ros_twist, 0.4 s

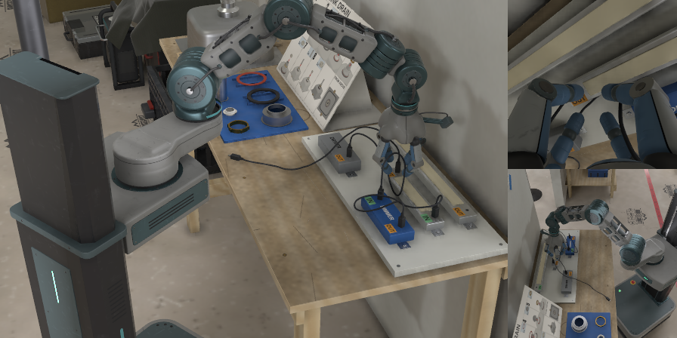R 509 -372 87, 12 8 -99, -94 33 -8, 38, tips 0 -29 158, 30 0 157, 0 28 157, -30 0 157. Base. Camera -936 -1148 1092, 65 55 -53, 63 -77 -2

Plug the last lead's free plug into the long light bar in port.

twist: {linear: {x: -0.046, y: 0.019, z: 0.097}, angular: {x: 0.01, y: -0.02, z: 0.38}}
gripper: {position: 0.038}
thumb: {thumb_x: 0.000, thumb_y: 0.000, thumb_z: 0.000}
index: {index_x: 0.000, index_y: 0.000, index_z: 0.000}
middle: {middle_x: 0.000, middle_y: 0.000, middle_z: 0.000}
ring: {ring_x: 0.000, ring_y: 0.000, ring_z: 0.000}
cmd_vel: {linear: {x: 0.000, y: 0.000}, angular: {z: 0.000}}
